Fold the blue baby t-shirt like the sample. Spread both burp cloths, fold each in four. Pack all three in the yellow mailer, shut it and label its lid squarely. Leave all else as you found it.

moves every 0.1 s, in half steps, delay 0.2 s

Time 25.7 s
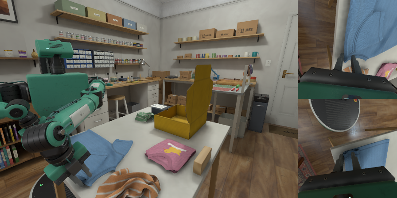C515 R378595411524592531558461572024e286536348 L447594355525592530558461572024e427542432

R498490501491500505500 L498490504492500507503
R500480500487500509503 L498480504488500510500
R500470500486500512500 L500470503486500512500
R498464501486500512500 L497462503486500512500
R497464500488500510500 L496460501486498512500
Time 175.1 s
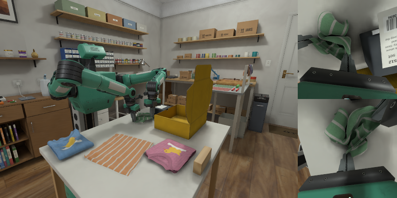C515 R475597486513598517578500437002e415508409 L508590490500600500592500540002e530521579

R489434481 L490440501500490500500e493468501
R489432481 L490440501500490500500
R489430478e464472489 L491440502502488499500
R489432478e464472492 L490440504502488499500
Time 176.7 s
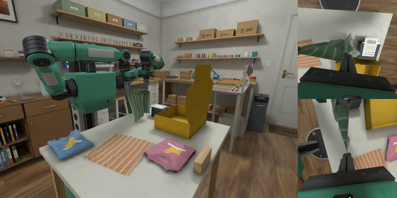C515 R470541466509599511578500437002e389486405 L496540494499600498571502571002e522497583

R491478484 L502484511505488496500
L505496509
R492498491497500503500
hold
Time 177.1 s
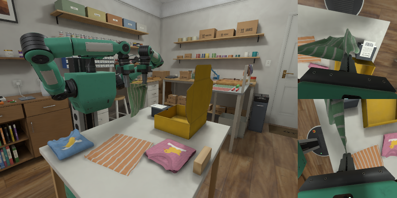C515 R469533463508599509578500438002e388484406 L494533495499600498563502577002e520492584

hold
hold
hold
hold
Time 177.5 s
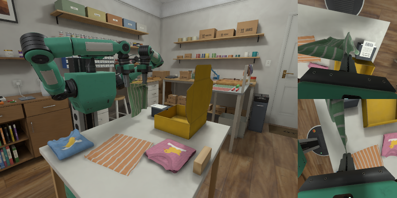C515 R469533463507599509578500438002e388484406 L494533495499600498563502578002e520492584

hold
hold
hold
hold
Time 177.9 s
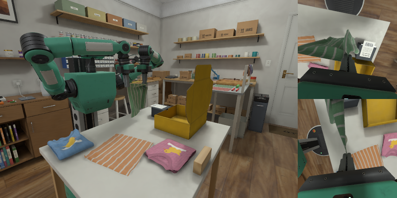C515 R469533463507599509578500438002e388484406 L494533495499600498563502578002e520492584

hold
hold
hold
hold
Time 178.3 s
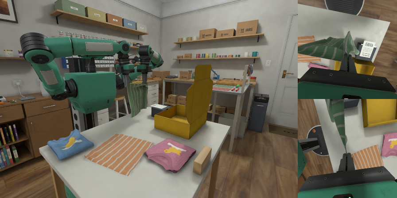C515 R469533463507599509578500438002e388484406 L494533495499600498563502578002e520492584

hold
hold
R496500495 L504502505
R499500498 L503502503
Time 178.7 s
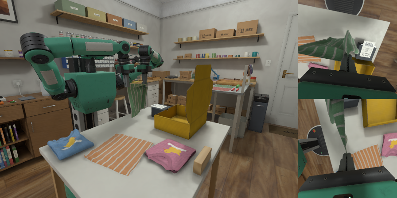C515 R469533463507599509578500438002e388484406 L494533495499600498563502578002e520492584

R500498500 L501502502
R500498500 L500502500
L498502501
R497500500
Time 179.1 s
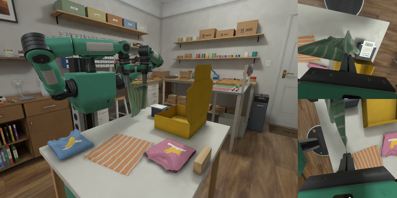C515 R469533463507599509578500438002e389483407 L494533494500600499563501578002e520492583

L498500501
hold
hold
hold
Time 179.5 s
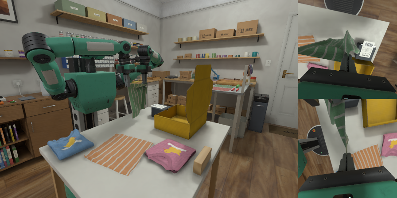C515 R469533463507599508578500438002e389483407 L494533494500600499563500578002e519492583

hold
hold
hold
hold
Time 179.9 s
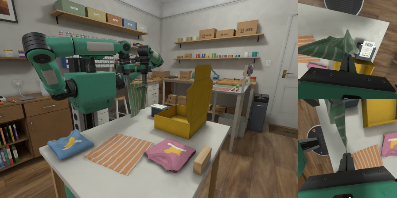C515 R469533463506599508578500438002e389483407 L494533494500600499562500578002e519492583

hold
hold
hold
hold
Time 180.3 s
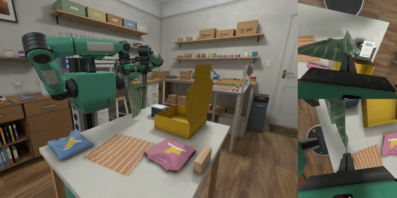C515 R469533463506599508578500438002e389483407 L494533494500600499562500578002e519492583

hold
hold
hold
hold
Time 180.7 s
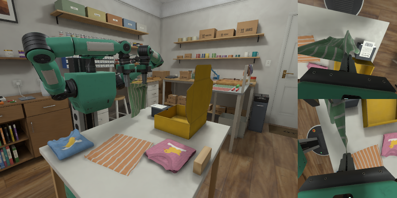C515 R469533463506599508578500438002e389483407 L494533494500600499562500578002e519492583

hold
hold
hold
hold
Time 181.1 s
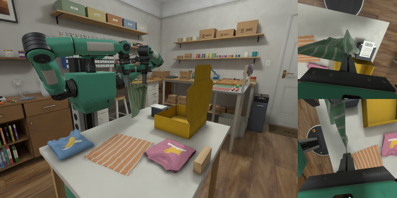C515 R469533463506599508578500438002e389483407 L494533494500600499562500578002e519492583

R478506511 L481506514
R459510525e482492497 L460510527
R441512536 L442512540
R433514542 L433514545
R429518543 L432518546e494494518
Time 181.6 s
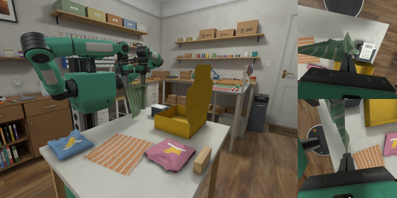C515 R465534466506599508578500438002e387482407 L490534496500600499562500578002e519492584

R433520542 L435520544e493492517
R444522536 L445520537e496496511
R455526528 L458522531e500500506
R470530518 L473528521501500502500e503506503
